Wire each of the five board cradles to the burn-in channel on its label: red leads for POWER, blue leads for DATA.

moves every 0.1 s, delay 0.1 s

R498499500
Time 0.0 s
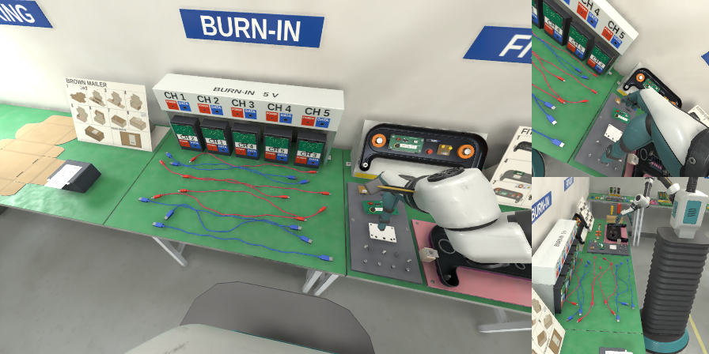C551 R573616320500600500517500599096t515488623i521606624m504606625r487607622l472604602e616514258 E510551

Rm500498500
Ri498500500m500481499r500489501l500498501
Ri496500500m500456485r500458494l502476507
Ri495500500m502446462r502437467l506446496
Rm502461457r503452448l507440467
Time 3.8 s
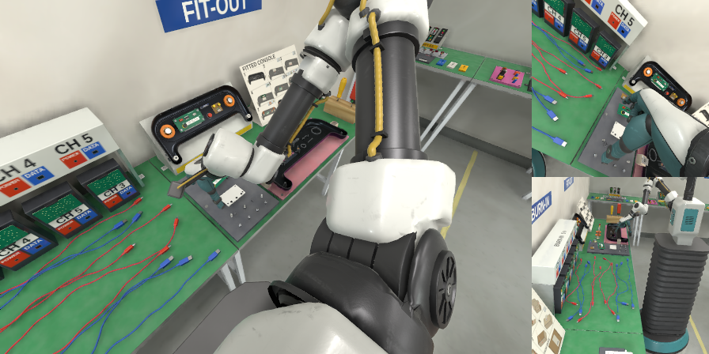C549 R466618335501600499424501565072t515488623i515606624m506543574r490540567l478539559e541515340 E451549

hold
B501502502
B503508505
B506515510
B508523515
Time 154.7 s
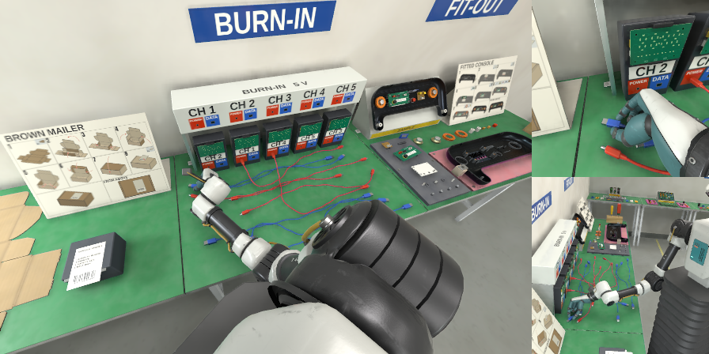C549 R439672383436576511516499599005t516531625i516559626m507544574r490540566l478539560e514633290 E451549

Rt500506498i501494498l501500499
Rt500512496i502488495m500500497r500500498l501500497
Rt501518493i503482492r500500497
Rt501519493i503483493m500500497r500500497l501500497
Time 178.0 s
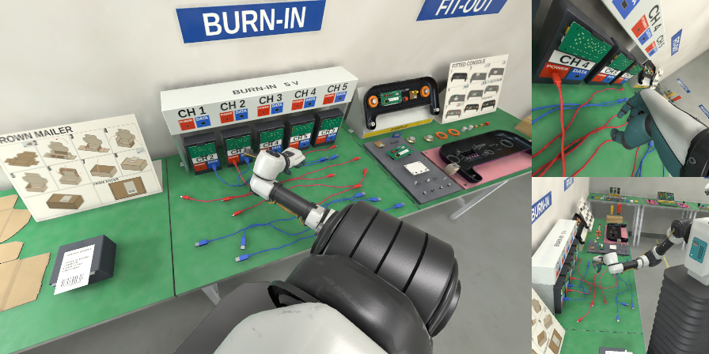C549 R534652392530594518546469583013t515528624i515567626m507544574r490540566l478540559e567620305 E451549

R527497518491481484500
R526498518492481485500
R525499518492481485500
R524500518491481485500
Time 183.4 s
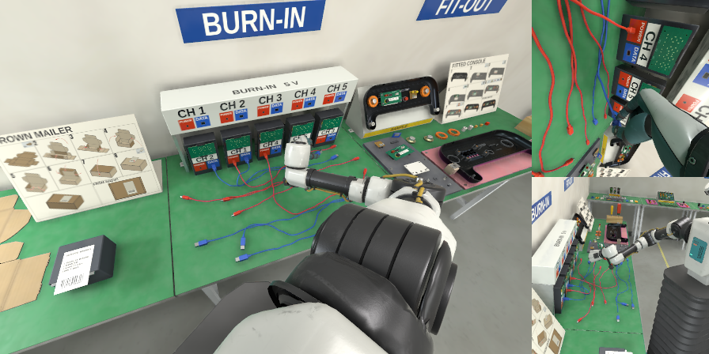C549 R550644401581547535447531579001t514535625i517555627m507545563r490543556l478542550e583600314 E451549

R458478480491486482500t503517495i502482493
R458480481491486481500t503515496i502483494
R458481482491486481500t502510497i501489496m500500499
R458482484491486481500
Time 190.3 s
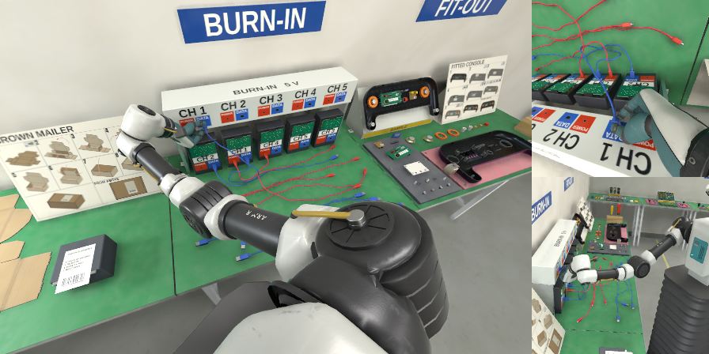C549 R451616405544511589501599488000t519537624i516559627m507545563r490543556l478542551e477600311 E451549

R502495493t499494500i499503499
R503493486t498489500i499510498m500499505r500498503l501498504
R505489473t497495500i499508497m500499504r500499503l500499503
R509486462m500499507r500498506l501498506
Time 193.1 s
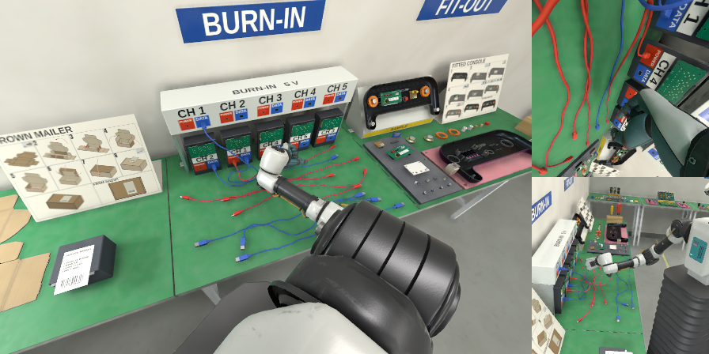C549 R543653402587541529455541579011t515528624i515565626m506543574r490540566l479539560e560621308 E451549

hold
hold
hold
B499498500
B495494500
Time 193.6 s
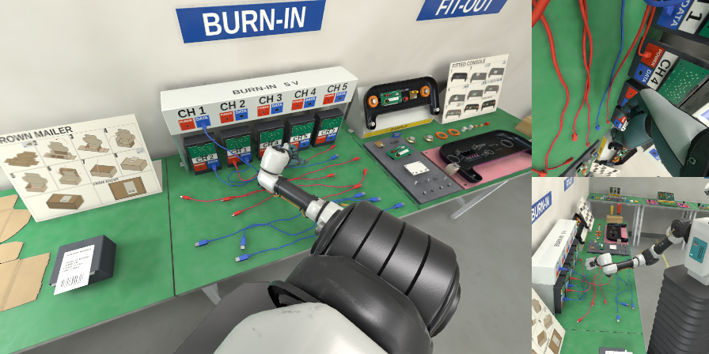C549 R543653402587541529455541579011t515528624i515565626m506543574r490540566l479539560e561621308 E451549

B490488500
R502499499500500501500 B486481500
B482475500
B479471500
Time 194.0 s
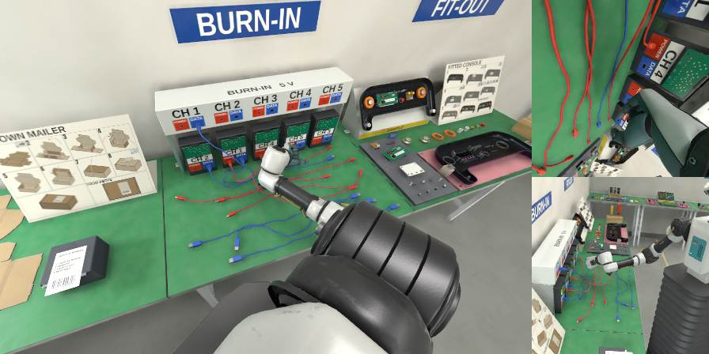C549 R544653402587541529454540579011t515528624i515565626m506543574r490540566l479539560e562621308 E451549

B477469501
B476469501
B476469500
B478471500
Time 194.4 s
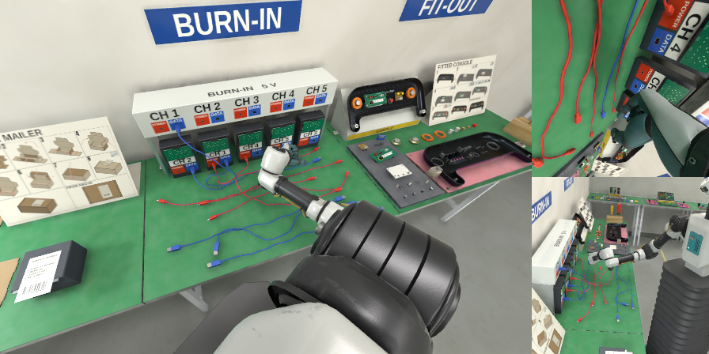C549 R542654401586541529454540579011t515528624i515565626m506543574r490540566l479539560e561621308 E451549

B481474500
B485480500
B489486500
B494492500
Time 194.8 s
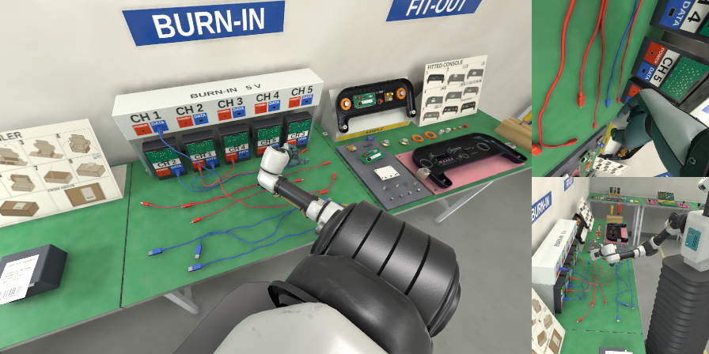C549 R542654401586541529454540579011t515528624i515565626m506543574r490540566l479539560e559621307 E451549

hold
hold
hold
hold
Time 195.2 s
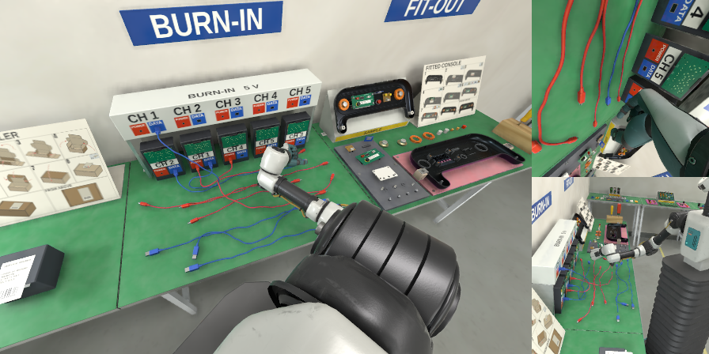C549 R542653401586541529454540579011t515528624i515565626m506543574r490540566l479539560e561621308 E451549

hold
hold
hold
hold
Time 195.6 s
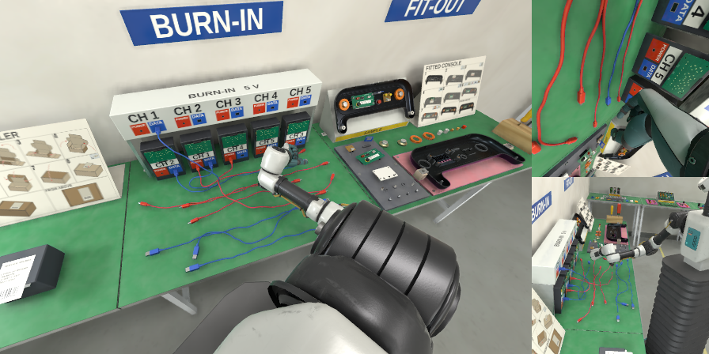C549 R543653402586541529454540579011t515528624i515565626m506543574r490540566l479539560e561621308 E451549

hold
R508496503502501503500
R517494508504503507500
R527493514506505512500
R532494516508507516500
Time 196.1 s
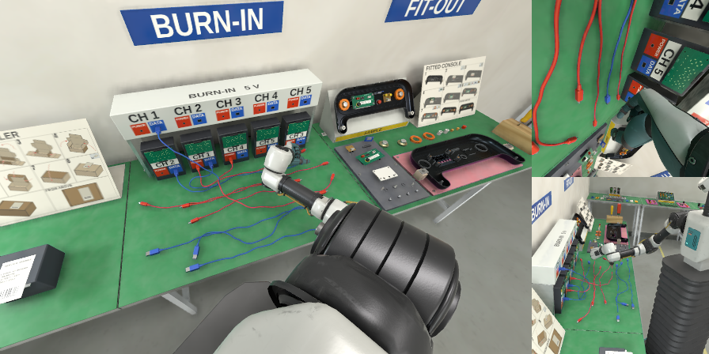C549 R547653404585545528454535582011t515528624i515565626m506543574r490540566l479539560e569615311 E451549

R536498518510508519500
R536503517511508520500
R531512514510507519500
R523520511509507516500
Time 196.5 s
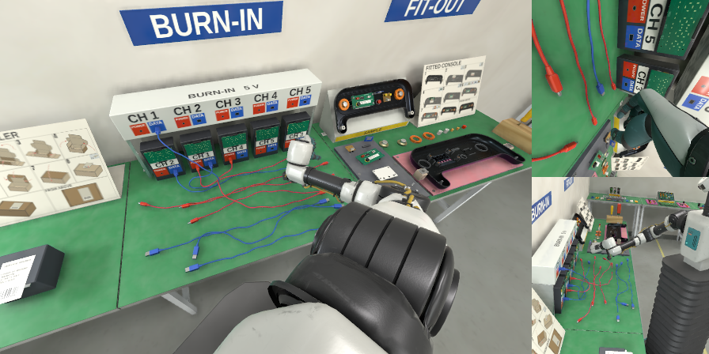C549 R560654411574562527457512589011t515528624i515565626m506543574r490540566l479539560e583598315 E451549

R514523506506505511500
R506520503504503506500
R501511500
R499504499
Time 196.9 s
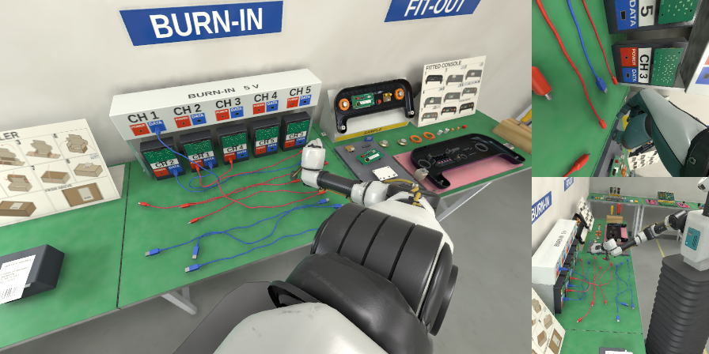C549 R565663413566570528462500592011t515528624i515565626m506543574r490540566l479539560e582603312 E451549

hold
hold
hold
R503502501
R507506503
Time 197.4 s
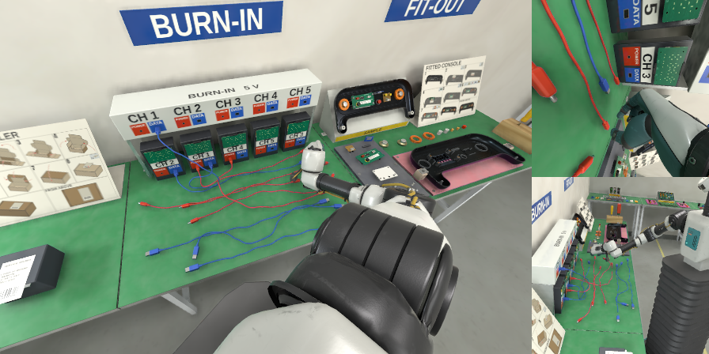C549 R565664414566569528461500592011t515528624i515565626m506543574r490540566l479539560e581603312 E451549

R510511504
R511512504500501500500
R509512504
R507510503t500504500i500495500
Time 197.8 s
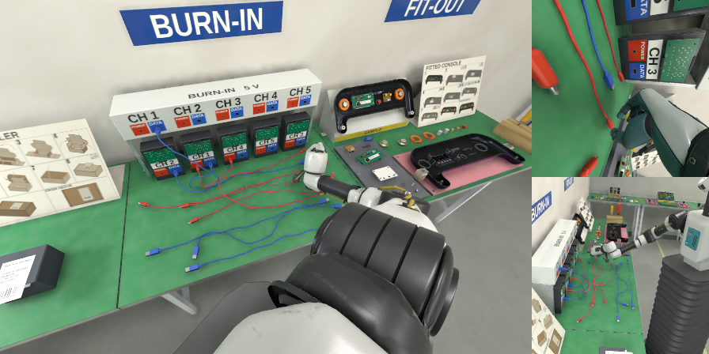C549 R569669415567569527462500593011t515528624i515565626m506543574r490540566l479539560e578607311 E451549

R504508502500500500500
R502505500i501494500
R500502499t500503501i501494500
Rt500503501i501494500
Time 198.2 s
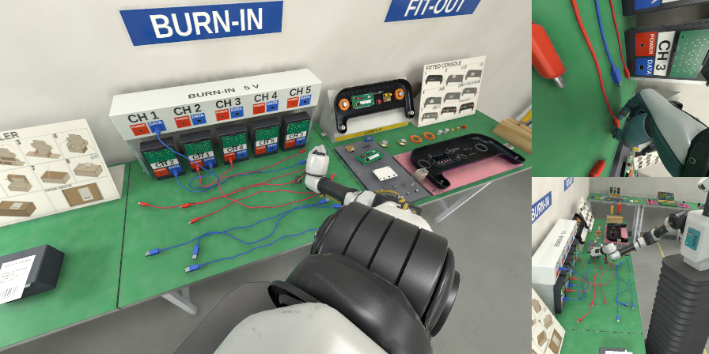C549 R571672416567569527462500593005t515532624i516560626m506544574r490540566l479539560e576609311 E451549

Rt500504500i501493499
Rt500506499i501496499
Ri501493498
Rt501511496i502486495m500500498r500501498l500500498
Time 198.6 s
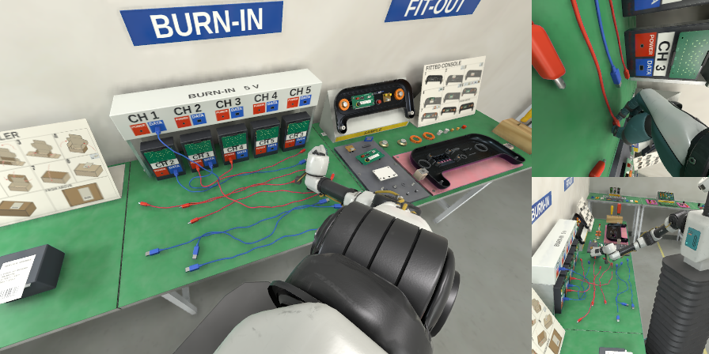C549 R571672417567569527462500593001t515535625i516559627m506544574r490540566l479539560e576609311 E451549

Rt502516494i504480492m500500497r500500497
R499495498t502517494i504478492m500500497r500500497l501500497
R496487497i503479492m500500497r500500497
R486479493499499500500m500500497r500500497l501501498
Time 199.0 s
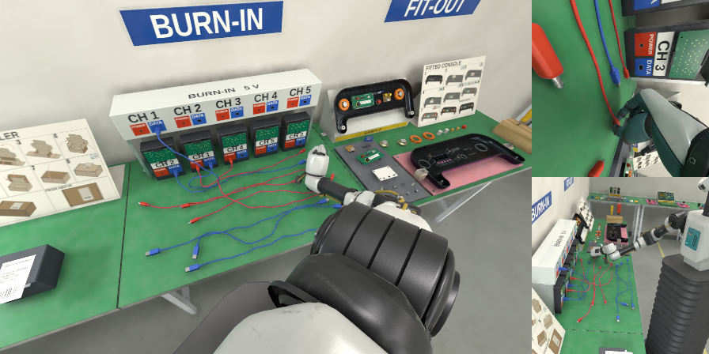C549 R571671416567569527462500593000t514536624i519557627m506544571r491540563l479539557e578607311 E451549

R473472489500496500500t503515495i502483493m500500497r500500497l500500498
R458471484500492500500t503510497i502488496m500500497r500500497l500500498
R447475479500488500500t503508498i502490497m500500497l500500498
R440479477500485500500m500500497r499501498l500501498
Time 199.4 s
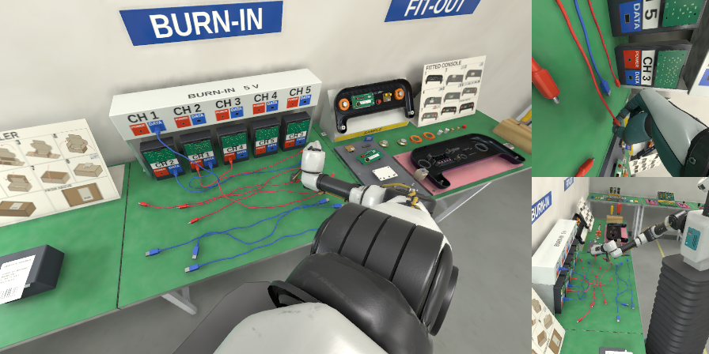C549 R559661412564570532455500590000t515535625i516557626m506544567r491540559l479540554e583602312 E451549

R439485476499484500500t502511497i502488496m500500497r499501498l500501498
R437488477499482500500t501510497i501490497l500501498
R437490477500481500500m500501498r500501499
R439490476500481500500i502490496
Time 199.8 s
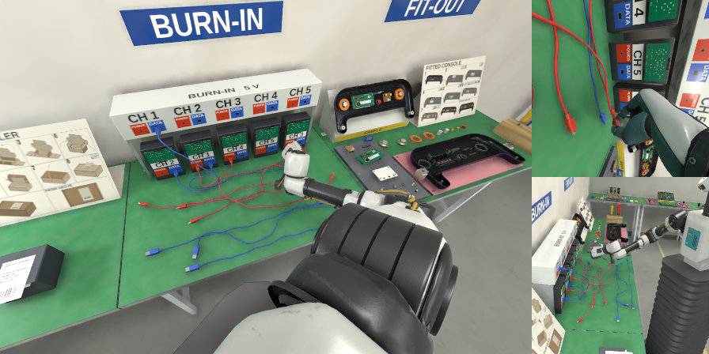C549 R535656403555570546436500577001t516535625i516557626m506544564r490541557l478541552e579610307 E451549

R440490474500480500500t501509497r500502499
R442488473500480500500t501510497
R444487471500480500500
R445484468500480501500t501509497i501491497
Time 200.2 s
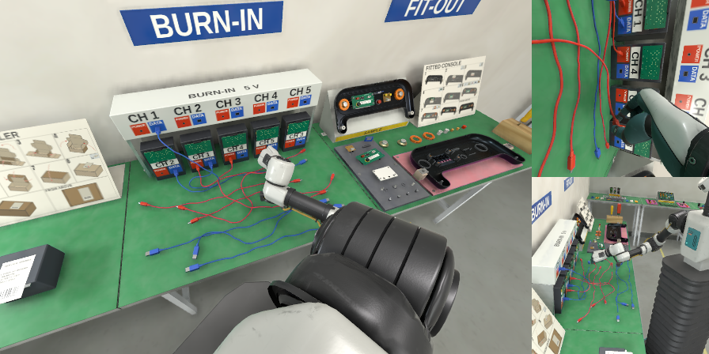C549 R511652394542569559418500557001t516535625i517557626m506545563r490543556l478541551e569621299 E451549

R447482466500480500500t501510497i501490497
R447481465500480500500t501512496i501488496
R447482466500479500500t501510497i502489496
R445485468499479500500t501512497i502488496
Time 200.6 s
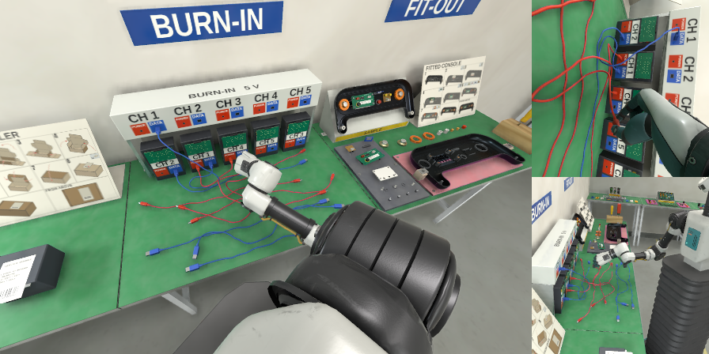C549 R490646381524569568406500533001t516535624i516557626m506545563r490543556l478541551e556631290 E451549

R443489472499479500500t501513496i502486495
R440495478500480500500t501515495i502484494
R438501485500480500500t502517494i503482493
R437508490500481500500t502518494i503481493
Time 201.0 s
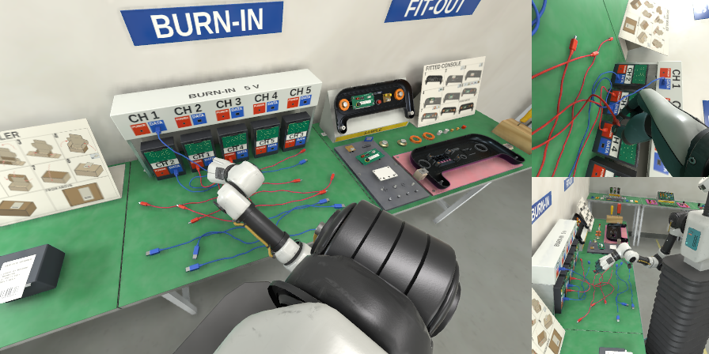C549 R466642371505569572400500506001t515535624i516557626m506545563r490543556l478541551e534637282 E451549

R436513495500481500500l500501499
R437517500500483500500
R438520504500484501500
R438524508500486501500
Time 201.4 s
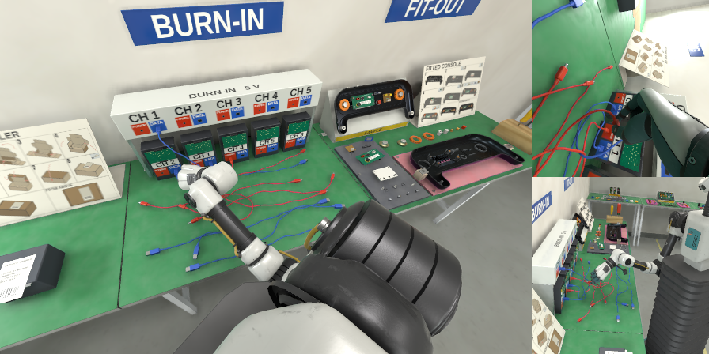C549 R441648370488570571402501482001t515535625i516556626m506545563r490543556l478542551e514635284 E451549

R439526511500488501500
R442524514500491500500
R449521517500495500500
R461516519
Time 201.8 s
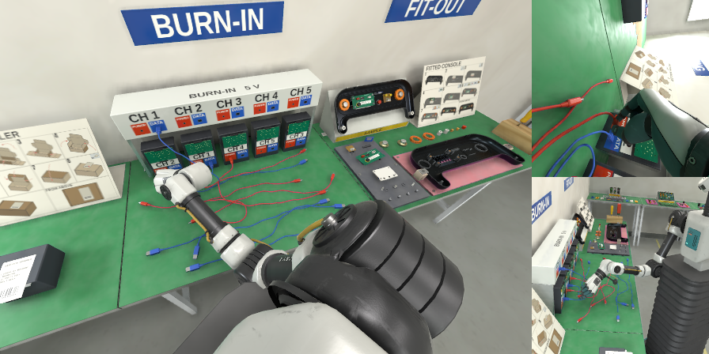C549 R417658374477570568405500467001t515535625i516556626m506545563r490543556l478542551e498627292 E451549

R475512519
R488506515
R496502508
R500499502t501513496i502487495r500500499
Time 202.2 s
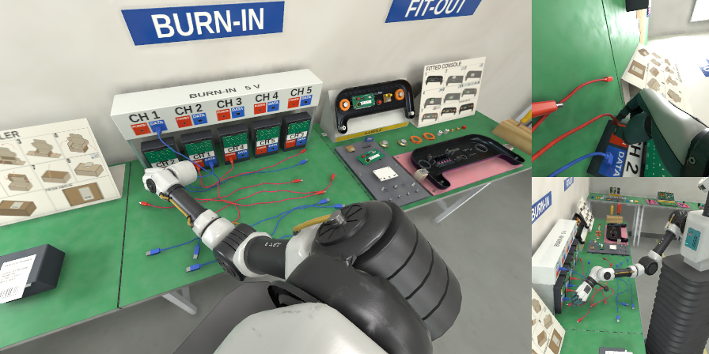C549 R407663380476570568406500467001t515535625i516556626m506545563r490543556l478542551e492621298 E451549

Rt501509498i502491497
Rt501509497l500500501
Rr500500501
Ri501491497
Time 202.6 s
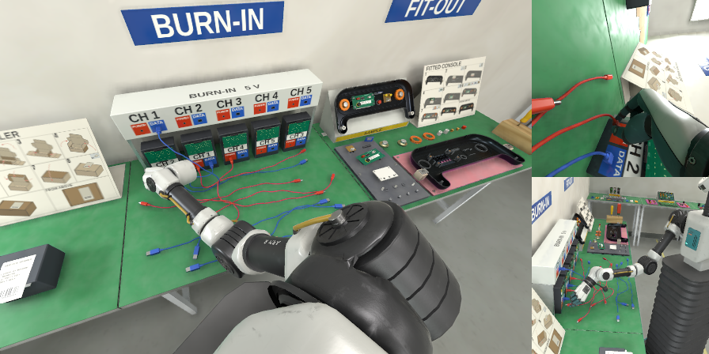C549 R407663381476570568406500467001t515534625i517556626m506545563r490543556l478542551e492621298 E451549

hold
hold
hold
hold
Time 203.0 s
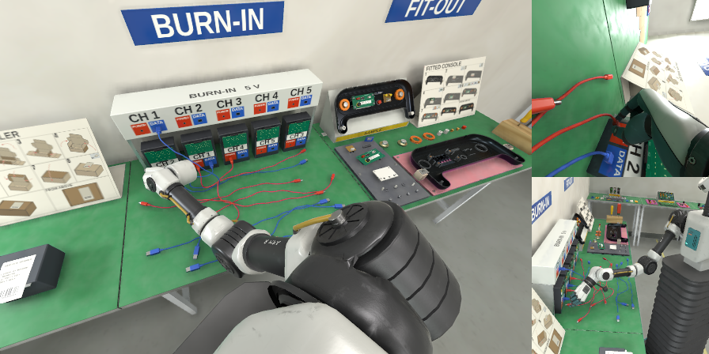C549 R407663381476570568406500467001t515534625i516556626m506545563r490543557l478542551e492621298 E451549

hold
R500499501502501501500
R499500504504502502500
R498500505
R497499506
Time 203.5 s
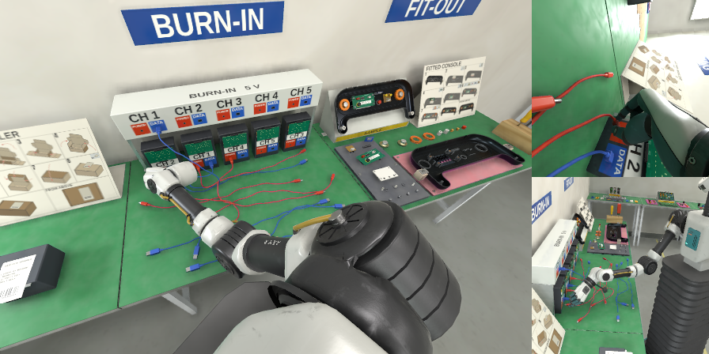C549 R407664382476567570405499469001t515534625i516556626m506545563r490543557l478542551e492621298 E451549

R497498507
R498498507
R498498506500499500500
R499498505500498500500
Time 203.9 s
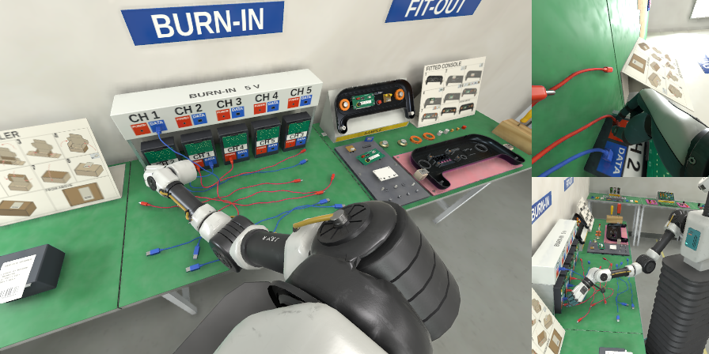C549 R406664385476567570405499468001t515534625i516556626m506545563r490543557l478542551e490618301 E451549

R499497504501498500500t502511497l501499500
Rt502513496i502489496
Rt501514495i502487495r500500499
Rt501516495i502486495
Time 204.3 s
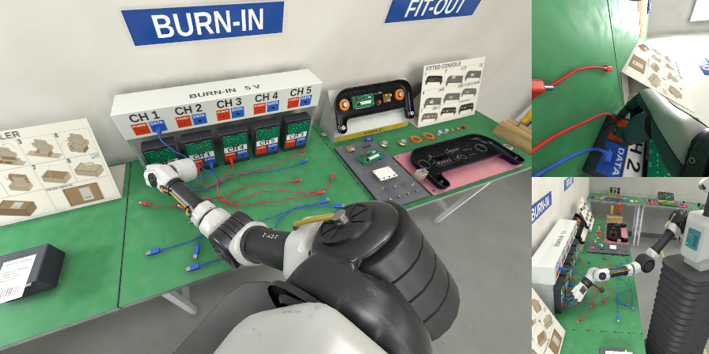C549 R405664386475567570406500466001t517535624i517556626m506545563r490543556l478541551e490618303 E451549

Rt500517494i502484494
R500497503t502525490i504476489
R500496505501498500500t502527488i505473487
R500496507501497500500l500501500
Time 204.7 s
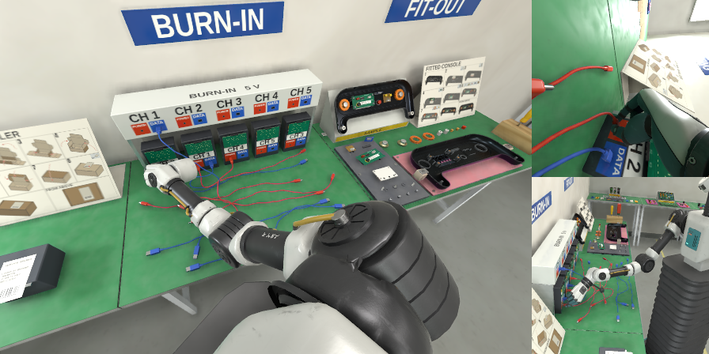C549 R405664386474567570406500466000t517536624i516556626m506545563r490543556l478541551e490617303 E451549

R500496509t502527489
R500497510i505472487
R500496511
R499496512t501526489
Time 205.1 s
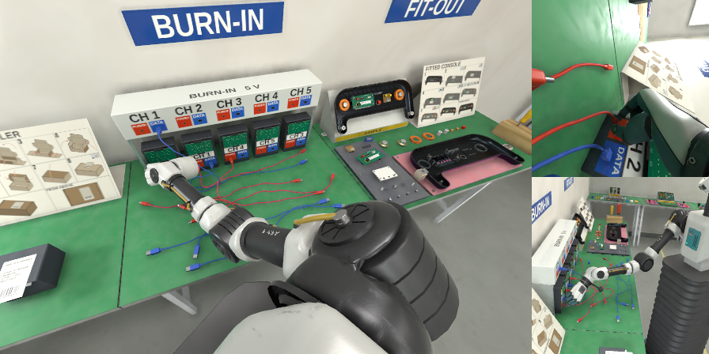C549 R405664388473568569407500463000t518536624i516557626m506545563r490543556l478542551e490616306 E451549

R499496512
R499496513
hold
hold
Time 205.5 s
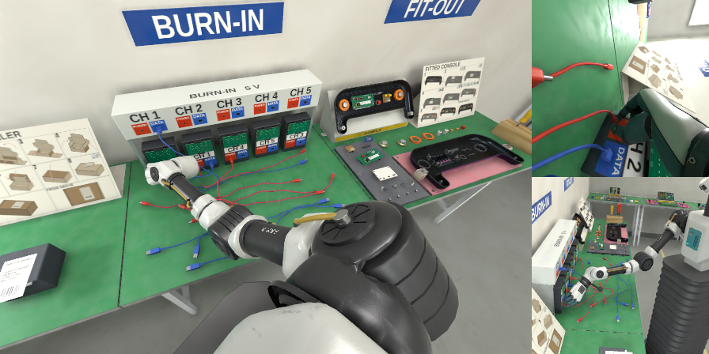C549 R405664389473568568407500463000t518536624i516557626m506545563r490543556l478542551e489615307 E451549

R500495512t500528487i506469484
Rt500530486i506468483
R500496511t501530486
R501495510
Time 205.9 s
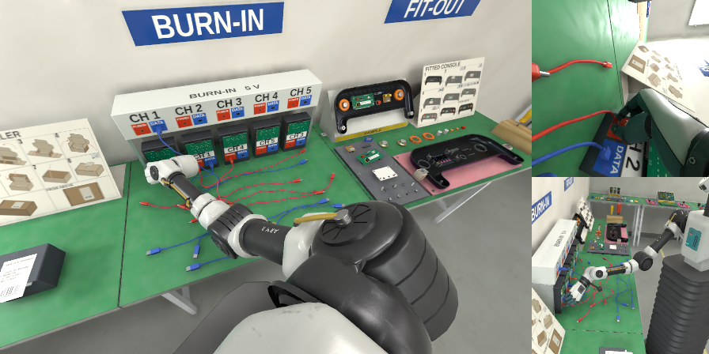C549 R405663389473568568407499463000t518537624i517557626m506545563r490543556l478542551e489615307 E451549

hold
R501495510
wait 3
R500495511
hold
R500495512
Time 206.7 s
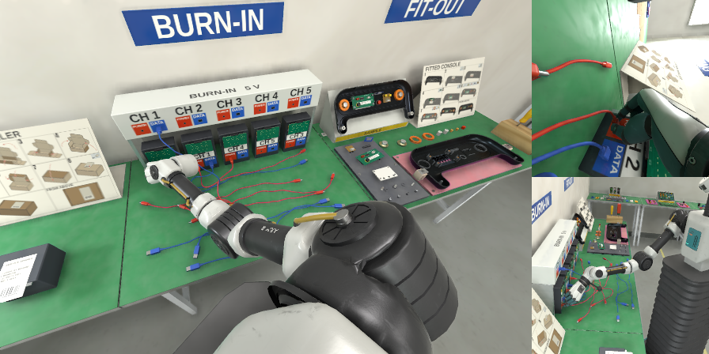C549 R404663389473568568407500463000t518537624i517557626m506545563r490543556l478542551e489615307 E451549

hold
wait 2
R500496513
hold
R500495514
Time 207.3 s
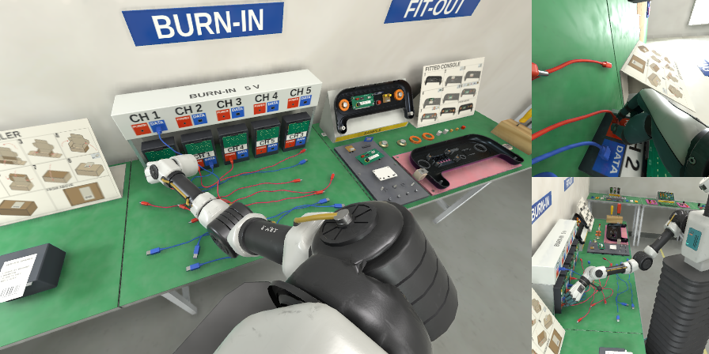C549 R404663390473568568407499463000t519537624i517557626m506545563r490543556l478542551e488614308 E451549

R499495514
hold
R499495515
hold
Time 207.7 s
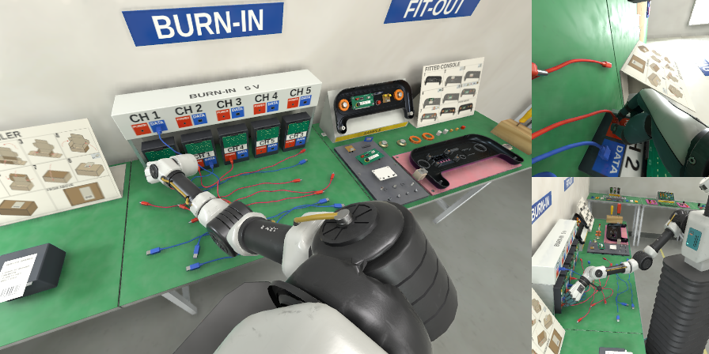C549 R404663390473568568407500463000t519536624i517556626m506545563r490543556l478542551e488614309 E451549

hold
R500495512t500523490i504475488
R501495509t500508497i501491497
R502496506t500499500i500501500
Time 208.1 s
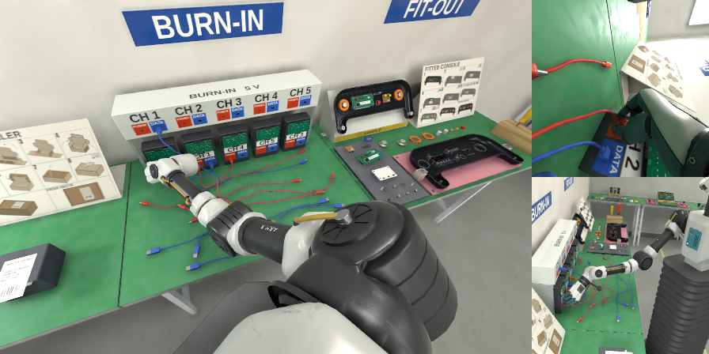C549 R404663389473568568407500463000t519536624i517557626m506545563r490543556l478542551e489614308 E451549

R502495503t500497500i500502500
R504493497t499494500i500503499
R506491490500500500500t497491500i499507498m500498503r500500503l501498502
R512484482t497494500m500499504r500499504l500499503
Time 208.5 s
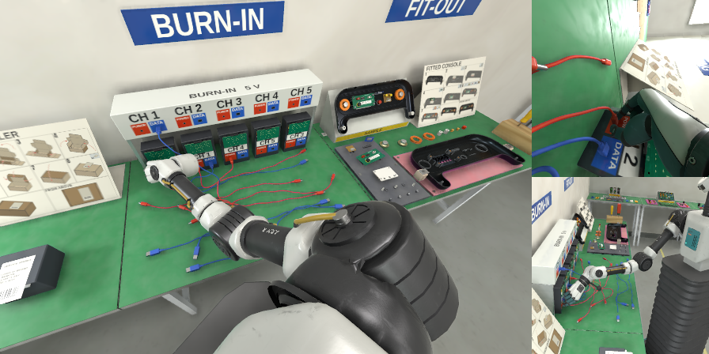C549 R406661388473567569407500464008t519531624i516564626m506544564r490543557l478542552e491617304 E451549

R520480476500501500500t497497501i498504499m500499508r500498507l500499504
R532477473499503499500i499500500l500499503
R542475473498506498500m500500502r500501503l500500502
R549473475498508498500t499500500m500500502r500500502l501498503
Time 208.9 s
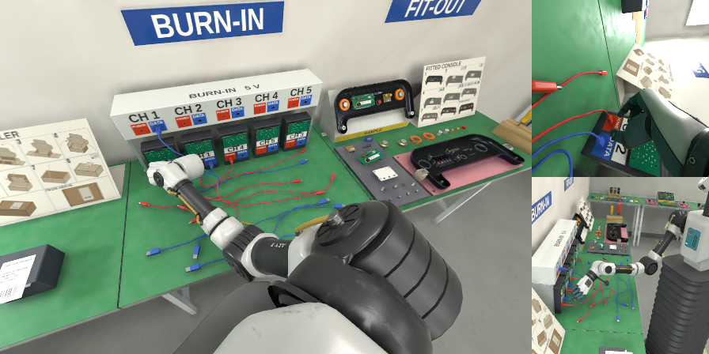C549 R417653379476568569406500467013t516527625i515567625m506543571r490541563l478540556e501627295 E451549

R552473476497509498500m500500502l501499503
R552474478497509498500
R553475479497510498500m500500502r500499501l500500502
R554477482497511497500i500499500m500501502l500500501
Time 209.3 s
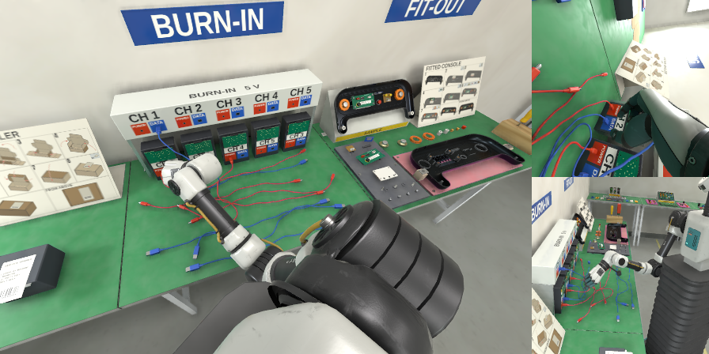C549 R438644370486571569402501479012t515527625i515567625m506543573r490541565l479539559e514634286 E451549

R555481487496511497500r500500501
R556491496496511497500
R556501506496512497500
R553512518496512496500
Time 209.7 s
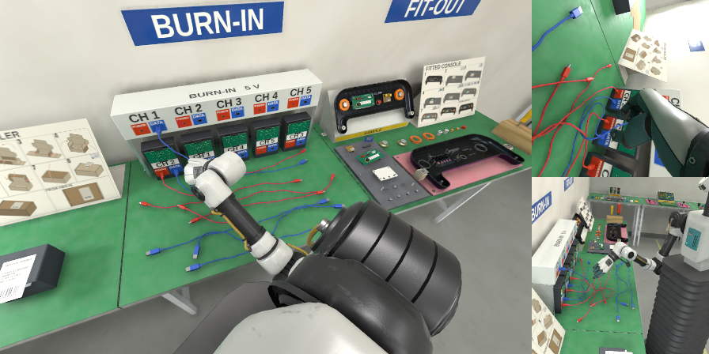C549 R461640368499575567400504494012t515528625i515566625m506544574r490540566l479539560e532635288 E451549

R547520525496510497500
R538525529497508498500
R528524527498506498500
R519520522499505499500
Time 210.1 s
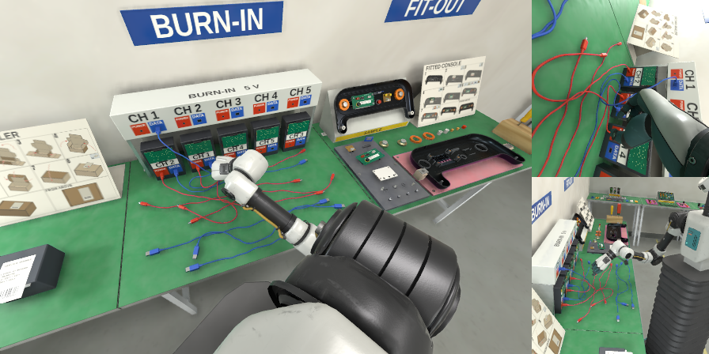C549 R477649379509577563400507505012t515527625i515566625m506544574r490540566l479539560e551630297 E451549

R512514516500503499500
R506508508
R502502503
hold
